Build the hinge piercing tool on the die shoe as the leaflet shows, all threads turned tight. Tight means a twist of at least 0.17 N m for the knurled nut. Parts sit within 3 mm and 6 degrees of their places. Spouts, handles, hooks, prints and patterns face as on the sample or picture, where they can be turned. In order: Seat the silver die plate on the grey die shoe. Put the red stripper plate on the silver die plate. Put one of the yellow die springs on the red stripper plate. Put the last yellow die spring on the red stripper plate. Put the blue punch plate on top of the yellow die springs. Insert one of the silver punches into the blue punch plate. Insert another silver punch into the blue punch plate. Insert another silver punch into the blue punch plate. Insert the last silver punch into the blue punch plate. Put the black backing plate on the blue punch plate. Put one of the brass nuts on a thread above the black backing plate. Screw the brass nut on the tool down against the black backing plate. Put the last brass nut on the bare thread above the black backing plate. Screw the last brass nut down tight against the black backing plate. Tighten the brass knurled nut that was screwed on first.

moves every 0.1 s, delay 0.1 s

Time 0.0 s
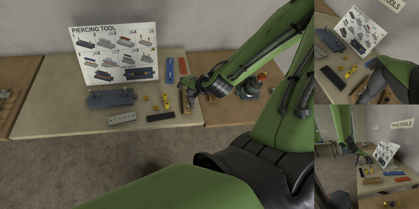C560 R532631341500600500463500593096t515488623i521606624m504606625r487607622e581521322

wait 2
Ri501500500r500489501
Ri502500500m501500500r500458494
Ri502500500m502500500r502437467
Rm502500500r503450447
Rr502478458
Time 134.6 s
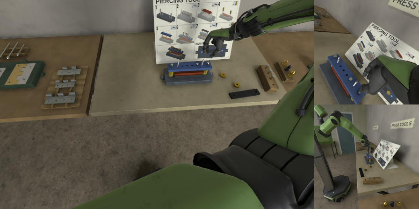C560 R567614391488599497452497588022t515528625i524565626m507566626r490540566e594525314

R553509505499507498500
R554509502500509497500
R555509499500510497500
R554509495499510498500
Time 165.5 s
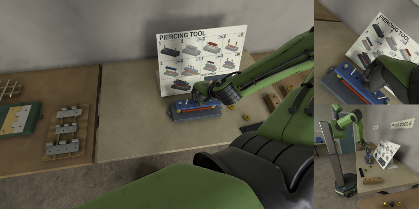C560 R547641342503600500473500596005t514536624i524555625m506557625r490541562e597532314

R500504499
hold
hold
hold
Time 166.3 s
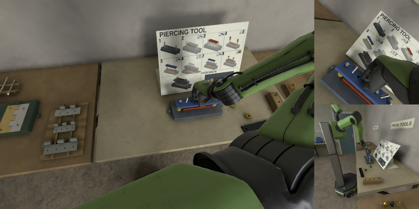C560 R546640342502600501473499596005t515535625i524555625m506557625r490541562e598534313

Rt500497500i500503500m500503500
Rt500496500i500504500m500504500
Rt500494500i500508500m500507500r500500501
Rr500499503
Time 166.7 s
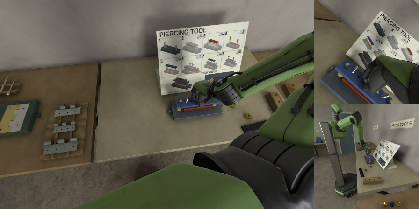C560 R546640342502600502473499596013t515532624i524559625m506561625r490541562e598534313

hold
Rr500499503
Ri500501500
hold
hold
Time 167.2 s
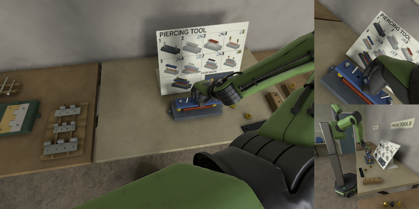C560 R546640342502600502473499596022t515528624i524565625m506566625r490540566e598534313

hold
R500498500
R500495500e499495500
R500492500e499492501
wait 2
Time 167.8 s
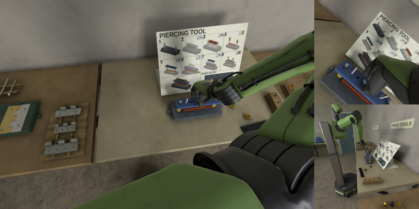C560 R546640342502600502473499596023t515528624i524565625m506566625r490540566e598534313

hold
R499495499502501500500
R500490499505503500500
R507488500507507498500
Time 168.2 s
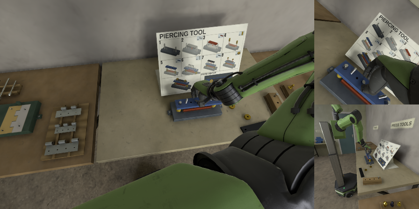C560 R546639342503600503473498596023t515528624i524565625m506566625r490540566e599534312

R515489503509510497500
R524493512509511496500
R530498522508510497500
R528501536506505500500
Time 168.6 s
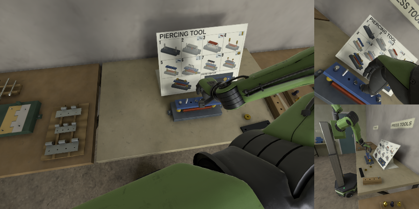C560 R552635345507599514485487598023t515528624i524565625m506566625r490540566e606539305

R522501547504498503500
R521501552501494504500
R524500551499492505500
R530499545498492505500
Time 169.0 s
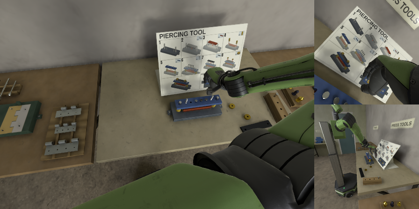C560 R564636366504598519485482597023t515528624i524565625m506566625r490540566e608540302

R536497537497492505500
R543497529496493505500
R548497521495494504500
R552498512493495503500
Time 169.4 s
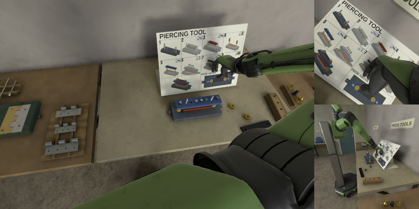C560 R577635379496599515476485596023t515528624i524565625m506566625r490540566e608540302

R555497504493496503500
R556497496493497503500
R555497489493498502500
R553498483492499501500
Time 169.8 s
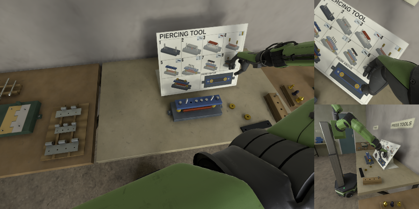C560 R600634381490599504471493595023t515528624i524565625m506566625r490540566e609542301

R551498479493500501500
R549498475494501501500
R548497473494502500500
R548497472495505500500
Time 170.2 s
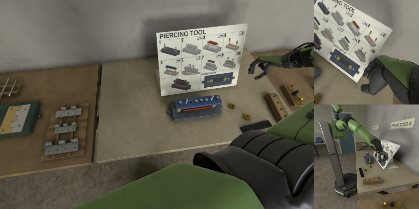C560 R622633372488599495471501596023t515528624i524565625m506566625r490540566e611546298

R548497473497507499500
R548498478500512497500
R546500484501515495500
R539506490502517494500
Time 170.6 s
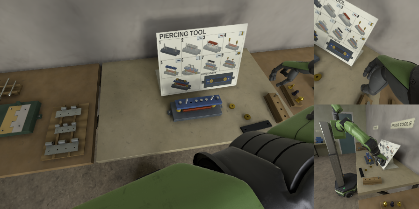C560 R643632362489599492481506598023t515528624i524565625m506566625r490540566e613551294

R529514495503517493500
R516521498503515493500
R505524499503512495500
R499518500502508496500
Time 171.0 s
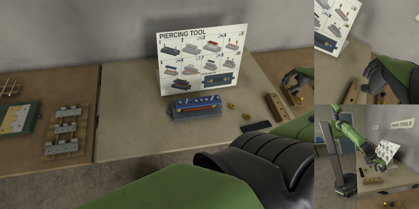C560 R656637359496600498506502600023t515528624i524565625m506566625r490540566e615554290

R498511500501505498500
hold
hold
R500500500
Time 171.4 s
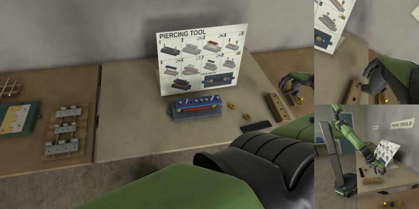C560 R656643359500600500514500599023t515528624i524565625m506566625r490540566e616554289

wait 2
R500505500e500505500
R500513500e500513500
R500520500e500520500
R500521501e500521500
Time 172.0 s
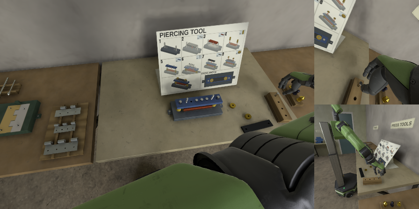C560 R656643358500600500514500599023t515528624i524565625m506566625r490540566e616555289

R500518501e500518500
R500509500
R500502500500500499500
hold
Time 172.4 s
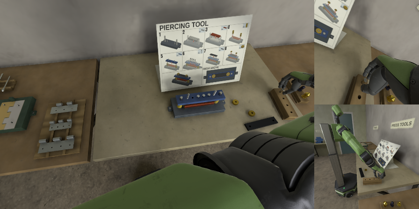C560 R656643359499600500514500599023t515528624i524565625m506566625r490540566e616554289

hold
hold
Rt500502500i500499500m500498500
Rt500505500i500496500m500495500
Rt500505500
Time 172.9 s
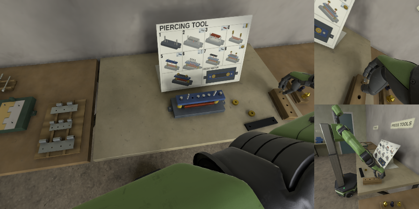C560 R656643359500600500514500599019t515530624i524564625m506564625r490540566e616554289

Rt500505500i500496500m500495500
Rt500505500i500496500m500495500
Rt500504500i500496500m500495500
Rt500505500i500495500m500495500
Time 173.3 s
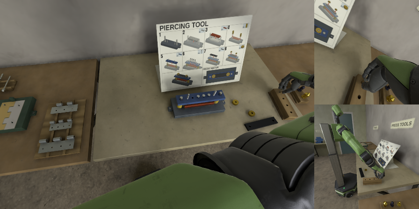C560 R656643359500600500514500599007t515536625i524559625m506557626r490540566e616554289

Rt500505500i500495500m500495500
Rt501500500i499500500m500495500
Rt501505498i499498499m500499499
Rr500500498
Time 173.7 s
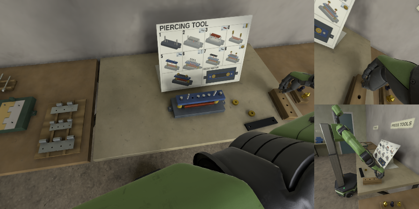C560 R656643359500600500514500599005t515536625i524558626m506554626r490540566e616554289

Rr500500497
Rt500504499i499497499
Rr500501498
hold
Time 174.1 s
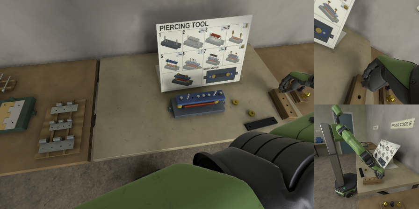C560 R656643359500600500514500599004t515537624i524558626m506555625r490540563e616554289

hold
R500497500
R500491500e500492500
R499482500e500484500
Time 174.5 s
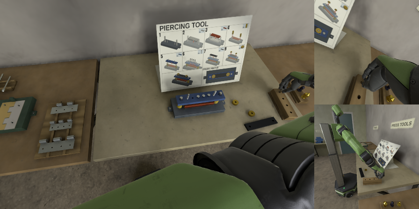C560 R656643359500600500514500599005t515537624i524558626m506555625r490541562e616555289

R499475499e500478500
R499471499e500476501
R499471499e499476501
R499474499e500477501
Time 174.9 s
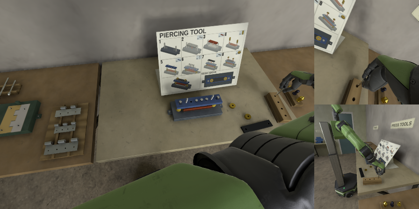C560 R656642359499600500514500599005t515537624i524558626m506555625r490541562e616555289

R498476498e500478500
R498476498e500478500
R498478498e500478499
R499484499e501481498
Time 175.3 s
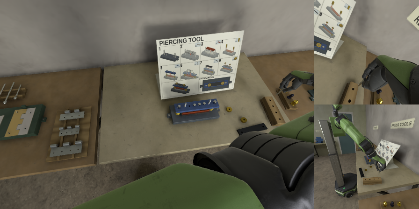C560 R656642359499600499514501599005t515537624i524558626m506555625r490541562e615555289

R499493499
hold
hold
hold
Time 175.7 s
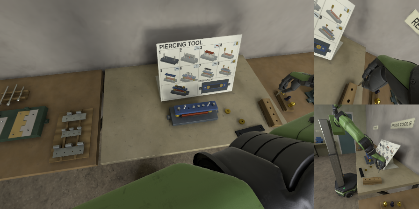C560 R656643359500600500514500599005t515537624i524558626m506555625r490541562e616554289

hold
R495499499500497501500
R490499499499495502500t499504499
R483500500498492503500
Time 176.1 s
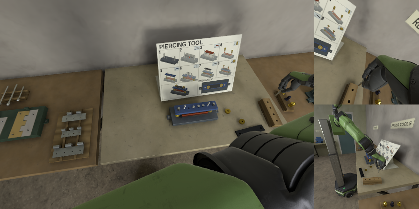C560 R655643358499600500511501599005t515537624i524558626m506555625r490541562e616555289

R476500502497488505500
R467500505498485505500
R460499509498484505500
R455497513499485505500
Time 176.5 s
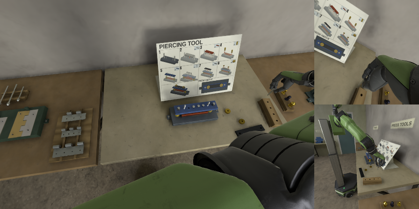C560 R643643360493600496493504600004t514537624i524558626m506555625r490541562e615554290

R453498516500487504500
R451498519501490502500
R451498521502493501500
R452498520503495501500
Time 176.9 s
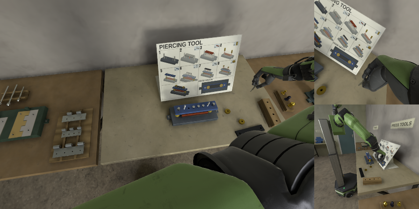C560 R623643367490599494476503597004t514537624i524558626m506555625r490541562e613550295

R451498517504496500500
R450499514504498500500
R449499511505499500500
R449499506505499499500
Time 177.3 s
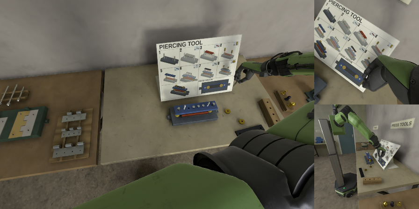C560 R602642374491600499472498596004t514537624i524558626m506555625r490541562e610546299

R448499500505500499500t501503499
R448499493505501498500
R449499486505502498500
R452498480504503498500
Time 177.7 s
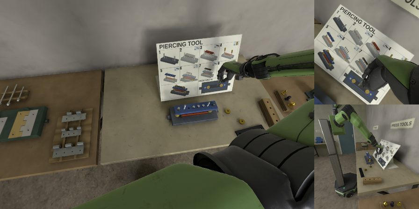C560 R580642373493600506472492596005t514537624i524558626m506555625r490541562e609543301

R456499473504504497500
R461499466503505497500
R465497460501505497500
R469496457500503497500
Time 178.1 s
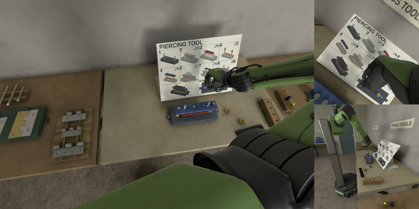C560 R563641361498599512478488597005t514537624i524558626m506555625r490541562e610543300

R472495457498501497500
R470495464496495500500
R468494474494490502500
R472496485494488503500
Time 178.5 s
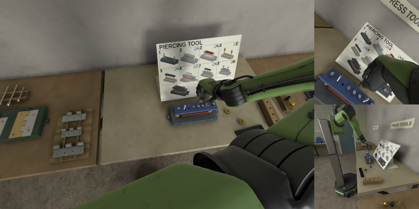C560 R550639345500600508475492596005t514537624i524558626m506555625r490541562e609543301

R478496493495490502500
R485497498497493502500
R491499499498495501500
hold
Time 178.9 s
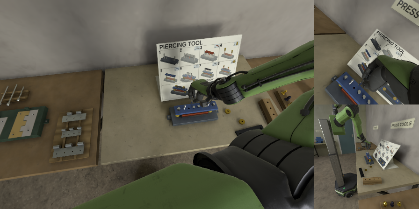C560 R542637341496600502463497593005t514537624i524558626m506555625r490541562e603536308

hold
hold
R499499500
R499498500
hold
